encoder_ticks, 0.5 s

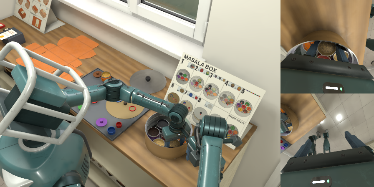R joints 115 49 -92 98 -71 105 -129, 442 -237 290, 0 0 -100, 0 -100 0, 110. L joints 76 10 -79 69 74 -92 -40, 528 22 49, 0 0 -100, -99 14 0, 55. Torso joints 397. Base. Camera 86 -553 1035, 31 65 -69, 90 -43 0
3360,2608,1006,3165,1243,3240,584,110,2910,2165,1144,2836,2892,1001,1588,55,397,0,0,2048

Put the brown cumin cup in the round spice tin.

3360,2608,1006,3165,1243,3240,584,110,2894,2163,1137,2828,2881,1017,1584,49,397,0,0,2048
